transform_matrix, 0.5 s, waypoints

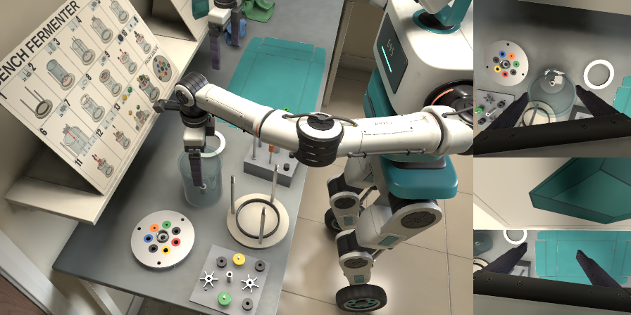R 550 -240 232, 0 0 -100, -39 -92 0, 128. L 609 134 146, 0 0 -100, 0 -100 0, 121. Base. Camera 501 791 973, 1 -63 -77, -100 -2 0
right matrix: 0.921 -0.390 0.001 0.550 -0.390 -0.921 0.003 -0.240 0.000 -0.003 -1.000 0.232; gripper: 0.128
left matrix: 1.000 0.003 0.002 0.609 0.003 -1.000 0.004 0.134 0.002 -0.004 -1.000 0.146; gripper: 0.121
base: 0.000 0.000 0.000

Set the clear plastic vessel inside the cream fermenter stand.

left matrix: 1.000 0.003 0.003 0.609 0.003 -1.000 0.002 0.134 0.003 -0.002 -1.000 0.180; gripper: 0.109
